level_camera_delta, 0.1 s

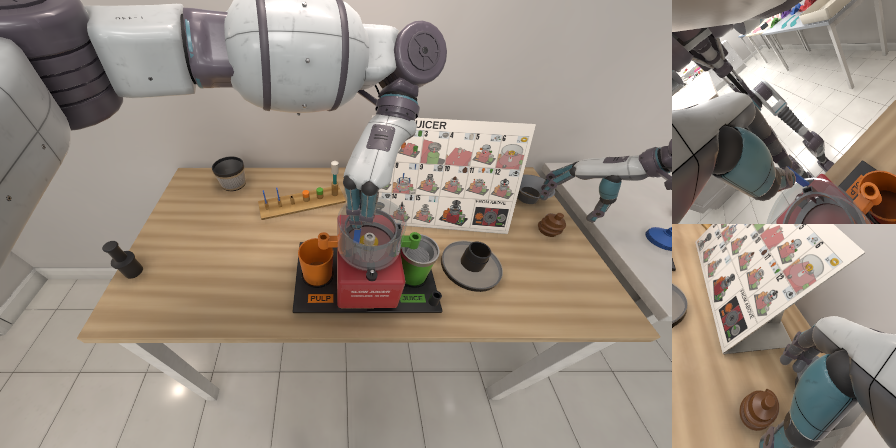R 626 538 558, -2 100 0, -64 -1 77, 95, tips 21 0 153, 34 115 155, 9 116 155. L 43 366 346, -4 99 -9, 31 10 94, 0, tips 22 -48 153, 25 -67 155, 8 -56 79. Base. Head 0 48. Camera 643, 0 74 67, 100 0 0

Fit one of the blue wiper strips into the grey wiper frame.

R500500500500500500501t500500500i500500500m500500500 L501503500501500498500t502492498i501508498m500500500 B500500500 E500500
